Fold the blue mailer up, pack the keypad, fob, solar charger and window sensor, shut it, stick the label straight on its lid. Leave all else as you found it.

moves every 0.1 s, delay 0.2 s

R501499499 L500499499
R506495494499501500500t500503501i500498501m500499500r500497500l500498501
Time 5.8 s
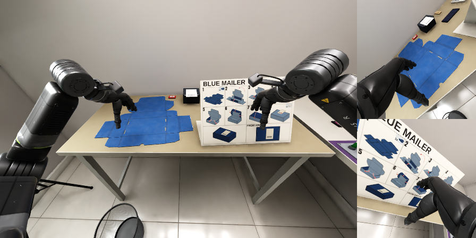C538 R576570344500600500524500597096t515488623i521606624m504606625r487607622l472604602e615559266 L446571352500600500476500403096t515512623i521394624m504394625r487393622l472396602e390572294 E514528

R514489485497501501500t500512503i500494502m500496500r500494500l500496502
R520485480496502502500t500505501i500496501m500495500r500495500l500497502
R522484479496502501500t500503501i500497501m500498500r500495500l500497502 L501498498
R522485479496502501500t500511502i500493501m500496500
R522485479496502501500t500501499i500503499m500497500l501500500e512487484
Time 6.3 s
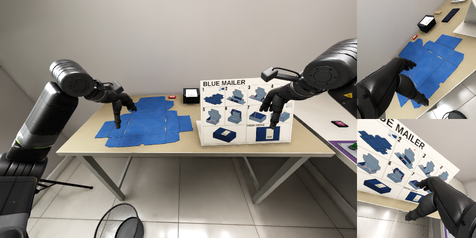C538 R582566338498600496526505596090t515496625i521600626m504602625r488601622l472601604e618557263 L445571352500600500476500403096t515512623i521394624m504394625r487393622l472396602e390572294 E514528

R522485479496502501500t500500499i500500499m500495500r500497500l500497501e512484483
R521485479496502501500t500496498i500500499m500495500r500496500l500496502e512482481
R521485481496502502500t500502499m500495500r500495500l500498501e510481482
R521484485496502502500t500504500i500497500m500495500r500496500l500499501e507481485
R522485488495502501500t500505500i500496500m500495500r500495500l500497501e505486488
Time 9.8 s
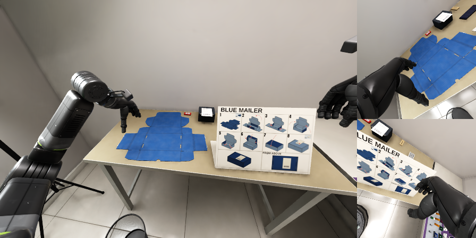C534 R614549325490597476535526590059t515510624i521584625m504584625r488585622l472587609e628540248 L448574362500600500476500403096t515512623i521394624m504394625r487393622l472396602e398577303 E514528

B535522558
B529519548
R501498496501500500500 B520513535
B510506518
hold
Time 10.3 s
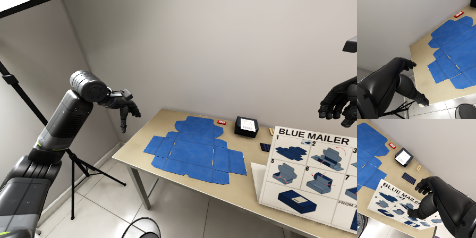C534 R615549324490596475535527590059t515510624i521584625m504584625r488585622l472587609e628540248 L448574361500600500476500403096t515512623i521394624m504394625r487393622l472396602e397577301 E514528

R504499495 L503497496
hold
hold
hold
hold
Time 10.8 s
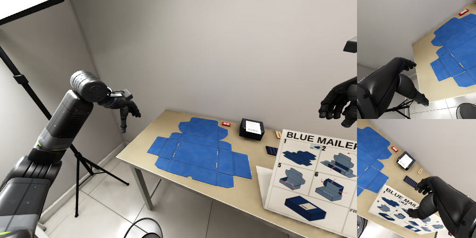C534 R615549325490597476535526590059t515510624i521584625m504584625r488585622l472587609e627540253 L448574362500600500476500403096t515512623i521394624m504394625r487393622l472396602e395577303 E514528

hold
hold
hold
hold
E491502
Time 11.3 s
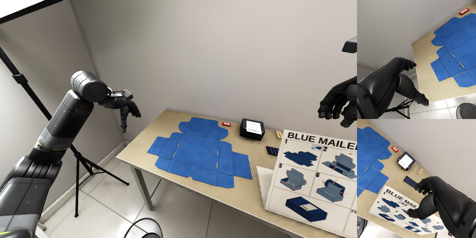C534 R615549325490597476535526590059t515510624i521584625m504584625r488585622l472587609e627540252 L448574362500600500476500403096t515512623i521394624m504394625r487393622l472396602e396577302 E514528

E467507
E434514
E402521
E379526
E368528
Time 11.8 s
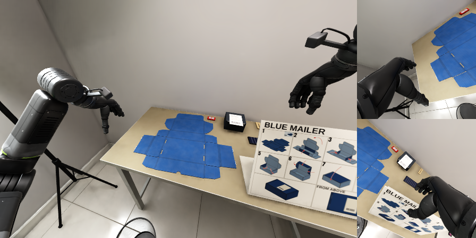C536 R597548343495597475519526595059t515510624i521584625m504584625r488585622l472587609e621540274 L427573351500600500493500400096t515512623i521394624m504394625r487393622l472396602e385577284 E504530

E372527
E392523
E424516
hold
hold
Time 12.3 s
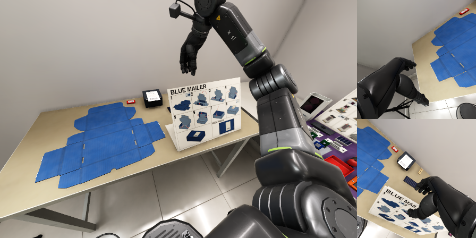C543 R509546380511597477457526587059t515510624i521584625m504584625r488585622l472587609e570537339 L369571282500600500555500416096t515512623i521394624m504394625r487393622l472396602e376574203 E466538

hold
hold
hold
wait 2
R506512500t500502500i500499500m500499500r500498500l500498500e511501499
R510525501t500508500i500496500m500498500r500496500l500496500e521507497
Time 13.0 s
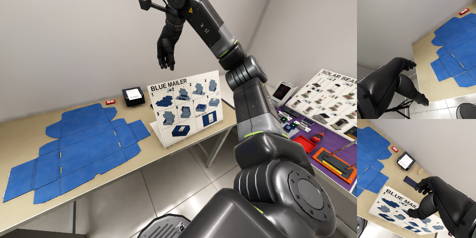C544 R494546380514597478449526582059t515510624i521584625m504584625r488585622l472587609e559537346 L364571269500600500563500422096t515512623i521394624m504394625r487393622l472396602e380574191 E460539

R513529501500499500500t500504500i500496500m500496500
R512527501t500507500i500496500m500497500r500495500l500495500
R508520500t500501500r500498500l500499500
R504512498t500504500i500495500m500495500r500495500l500496500
R502508497i500495500m500495500r500496500l500496500
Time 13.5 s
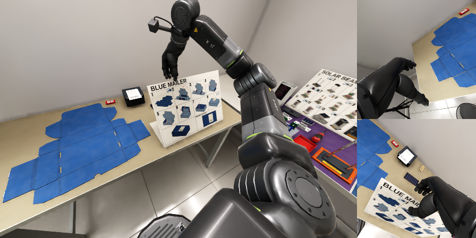C544 R499559381514597478448526581049t515516624i521580625m504580625r488579622l472581609e568542344 L364571269500600500563500422096t515512623i521394624m504394625r487393622l472396602e380574191 E460539

R502507497t500504500i500495500m500495500r500495500
R503508497t500504500i500495500m500495500r500496500l500496500
R503508498t500505499i500497500m500498500
Rt500501500m500498500l500499500
Rt500506499i500497500m500498500l500499500
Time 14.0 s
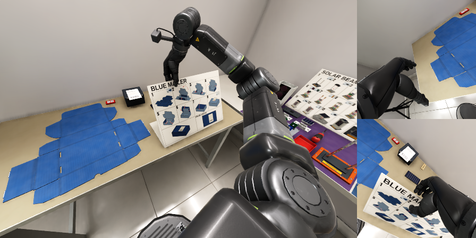C544 R500564380514597478448526581037t515521624i521573625m504573625r488573622l472576609e571544344 L364571269500600500563500422096t515512623i521394624m504394625r487393622l472396602e380574191 E460539

Rt501512498i500493499m500496499r500497500l500497500
Rt500499500i501500500m500499500
Rt500505499i500497499m500497499
Rt499495501i500501500m500499500
Rt500499501i500499501m500498501r500497500l500497500
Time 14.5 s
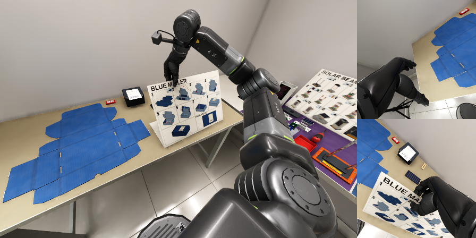C544 R500565380514597478448526581024t516530623i521567625m504570625r488570622l472573609e572545344 L364571269500600500563500422096t515512623i521394624m504394625r487393622l472396602e380574191 E460539

Rt500498501i500501501m500501501
Rt501509498i500496499m500498499
Rt500501500i500498500m500499500
Rt500508498i500495499m500496499
Rt499496501i500500501m500499500
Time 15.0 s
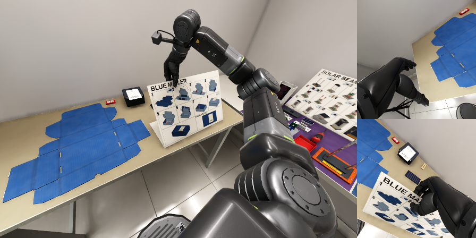C544 R500565380514597478448526581022t516531623i521566625m504568625r488567622l472569609e572545344 L364571269500600500563500422096t515512623i521394624m504394625r487393622l472396602e380574191 E460539

Rt500501500i500499500r500497500l501496500
Rt501508498i500496499m500498500
Rt500500501i500498500m500497501l500497500
Rt500505499i500496499m500499500
Rt499495502i500501501m500499500
Rm500499500
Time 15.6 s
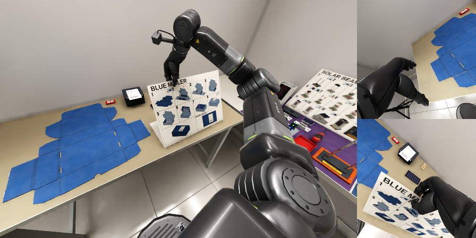C544 R500565380514597478448526581013t516536623i521562625m504565625r488564622l473566609e572545344 L364571269500600500563500422096t515512623i521394624m504394625r487393622l472396602e380574191 E460539

Rt500498501i500500501m500498500r500497500l500497500
Rt500502500i500499500m499500500
Rt501511497i500494498m500498499
Rt500501500i500499500m500499500
Rt501506498i500496499m500498500
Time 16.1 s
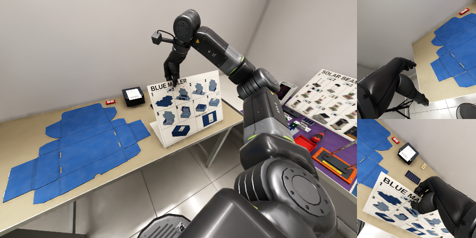C544 R500565380514597478448526581014t515533624i521562625m504563625r488561622l472563609e572545344 L364571269500600500563500422096t515512623i521394624m504394625r487393622l472396602e380574191 E460539

Rt501512496i500493498m500496499
Rt501514495i499492498r500497500l500497500
Rt502516493i499492497m500496498r500495500l500496500
Rt502515493i499491496m500497498
Rt502515494i500489496m500497499r500497500
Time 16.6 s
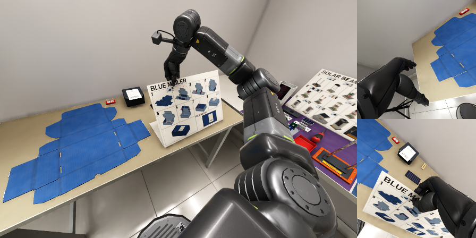C544 R500565380514597478448526581000t516543622i521556624m504559624r488560622l472561609e572545344 L364571269500600500563500422096t515512623i521394624m504394625r487393622l472396602e380574191 E460539

Rr500496498l501497499
Ri500488496m500497500
Rt502516493m500496499
Ri499487495r500497499
Rr500498499
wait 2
R505499500
R510500503
R514500505
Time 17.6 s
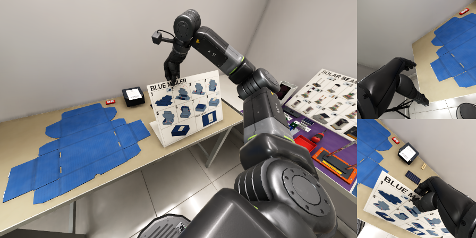C544 R500565380514597478448526581000t516543622i522555625m504557624r487557621l472559609e572545344 L364571269500600500563500422096t515512623i521394624m504394625r487393622l472396602e380574191 E460539

R517499506
R518499507
R516499506
R510500503
Rt500517493i498486494l500499500
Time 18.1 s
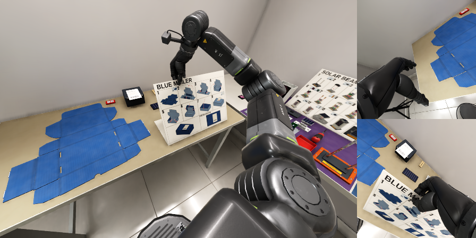C544 R507565383514597478448526581000t517543622i522556625m504556624r487556621l472558609e576546342 L364571269500600500563500422096t515512623i521394624m504394625r487393622l472396602e380574191 E460539

hold
hold
hold
Re502494499
Re505488497
Re506487496
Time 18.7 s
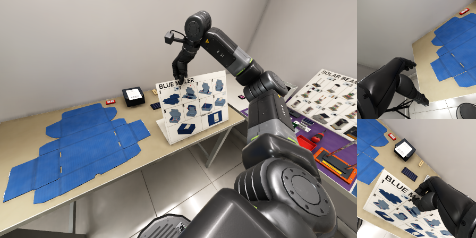C544 R509565384514597478448526581000t516544622i520556625m504557624r487556621l472558609e578546342 L364571269500600500563500422096t515512623i521394624m504394625r487393622l472396602e380574191 E460539

R502500500e505487496 Le500498498
Re505487495
Re505488495
Re503487496
Re503489496
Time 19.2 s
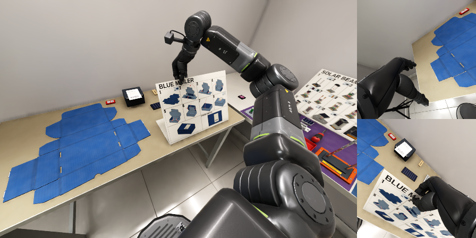C544 R509565384514597478448526581000t516544622i520556625m504557624r487556621l472558609e580539340 L364571269500600500563500422096t515512623i521394624m504394625r487393622l472396602e380574191 E460539

hold
hold
hold
R507500503501498500500
R514500507501497500500
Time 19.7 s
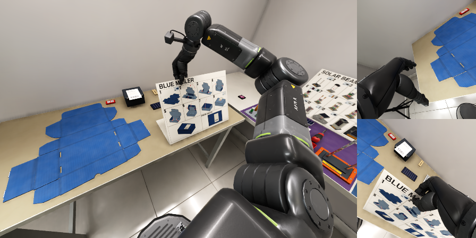C544 R509564384514597478448526581000t516543622i520556625m504557624r487556621l472558609e581535338 L364571269500600500563500422096t515512623i521394624m504394625r487393622l472396602e380574191 E460539

R524500512501498501500i500485493m501496498r501499500l499499500
R531500515502499502500e517505492
R534500517504500502500l501498500
R534500517504500502500
R533500516503500502500
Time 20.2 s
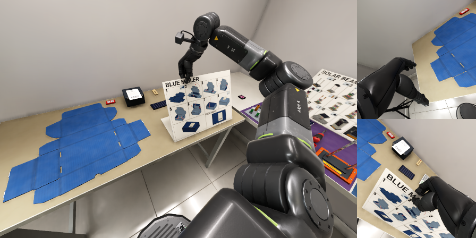C544 R516565387514597479445525580000t516544622i520556625m504556624r488556621l471558609e586537336 L364571269500600500563500422096t515512623i521394624m504394625r487393622l472396602e380574191 E460539

R532500516503500502500t500516493m500497499r500498499l500498500
R526500512
R518500508
R510500504
hold
